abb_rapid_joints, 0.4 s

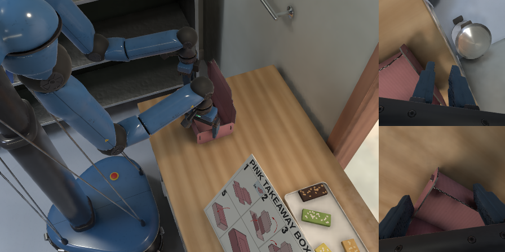R joints -10 6 96 0 -102 -31, 469 -147 63, 0 0 -100, -66 75 0, 94. L joints -18 14 86 0 -101 -22, 503 79 70, -1 0 -100, 65 76 -1, 24. Torso joints 801. Base. Camera 187 -842 1178, 18 53 -83, 93 -36 -3
T_ROB_R: MoveAbsJ [-10.2,6.2,95.5,-0.2,-101.7,-31.4], vmax, fine, tool0;
T_ROB_R: g_MoveTo 94.0;
T_ROB_L: MoveAbsJ [-17.8,14.5,85.9,0.2,-100.7,-22.5], vmax, fine, tool0;
T_ROB_L: g_MoveTo 24.5;
Set_torso [800.8];
Set_base [0.0,0.0,0.0];

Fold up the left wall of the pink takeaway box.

T_ROB_R: MoveAbsJ [-10.1,6.2,95.5,-0.1,-101.7,-31.6], vmax, fine, tool0;
T_ROB_L: MoveAbsJ [-20.8,15.9,84.3,0.3,-100.7,-19.5], vmax, fine, tool0;
T_ROB_L: g_MoveTo 24.6;
Set_base [0.1,0.0,0.0];
